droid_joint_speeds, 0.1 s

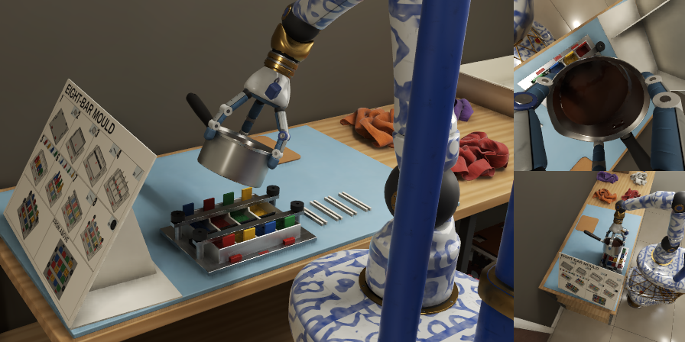R joints -16 6 -22 117 35 65 -49, 421 90 194, 1 49 -87, 90 36 22, 126, tips 0 -71 147, 63 35 149, -61 34 148. Torso joints 445. Base. Camera -595 789 701, 74 -53 -41, -57 -82 4

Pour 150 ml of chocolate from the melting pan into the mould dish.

[-0.05, -0.09, 0.08, 0.34, 0.13, -0.28, -0.39, 0.22, 0.000, 0.000, 0.000, 0.000, 0.000, 0.000, 0.000, 0.000, 0.000, 0.000, 0.000, 0.000, 0.00]
